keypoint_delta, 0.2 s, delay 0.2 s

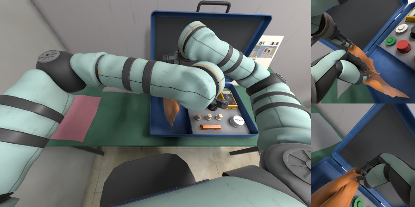R 100 321 387, 0 100 0, 0 0 100, 0, tips 13 33 103, 17 44 105, 4 43 104. L 99 322 227, 0 100 0, -6 0 -100, 0, tips 14 -34 103, 19 -45 105, 4 -43 103. Base. Head -12 49. Camera 1324, 3 85 53, 100 -3 0

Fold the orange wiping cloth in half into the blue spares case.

R532482500500501500500501500t501513495i499491496m500497499 L532483500501500499501500499t501489496i498510496m500501499 B500500500
